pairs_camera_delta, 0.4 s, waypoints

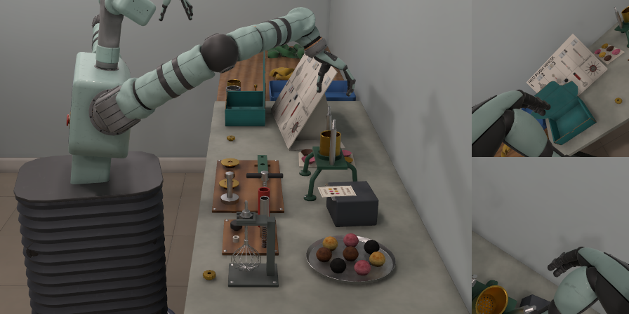R 269 -184 1814, 0 92 39, 96 10 -26, 68, tips 13 -1 105, 18 80 105, 3 80 105. L -205 -475 2258, 1 92 39, -98 8 -17, 81, tips 13 10 103, 18 -89 104, 3 -90 105. Base. Camera 827, -1 -92 -39

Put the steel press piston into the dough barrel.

R: position x=+1 y=-3 z=+9 rotation rx=-0.6 ry=-0.1 rz=+0.4 grip=+1 thumb thumb_x=+0 thumb_y=+0 thumb_z=+0 index index_x=+0 index_y=+0 index_z=+0 middle middle_x=+0 middle_y=+1 middle_z=+0 | L: position x=+2 y=+0 z=+11 rotation rx=-0.6 ry=-0.1 rz=+0.1 | base forward=+38 left=+81 turn_left=-9.9
